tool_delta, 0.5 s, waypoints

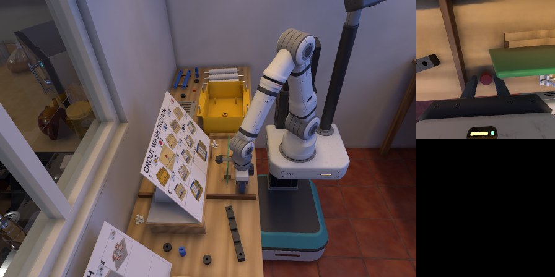R 66 941 742, 1 100 1, 8 -1 100, 39. Base. Camera 964, -5 67 74, 100 8 0

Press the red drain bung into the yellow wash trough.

R500500500500500500461
